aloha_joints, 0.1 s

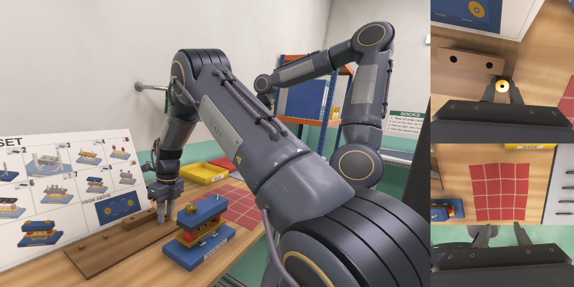R joints 1 3 -10 107 -20 68 -3, 368 -332 241, 0 1 -100, 0 -100 -1, 50. L joints -29 67 -8 71 -13 51 34, 534 -38 22, 0 -1 -100, 0 -100 1, 27. Torso joints 513. Base. Camera 87 443 406, 50 -84 -20, -84 -53 9
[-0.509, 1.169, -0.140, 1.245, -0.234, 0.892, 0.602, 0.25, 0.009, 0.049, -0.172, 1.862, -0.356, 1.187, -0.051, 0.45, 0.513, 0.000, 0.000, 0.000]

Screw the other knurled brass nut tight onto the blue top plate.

[-0.511, 1.161, -0.139, 1.245, -0.233, 0.900, 0.602, 0.00, 0.009, 0.049, -0.172, 1.863, -0.356, 1.186, -0.051, 0.45, 0.513, 0.000, 0.000, 0.000]
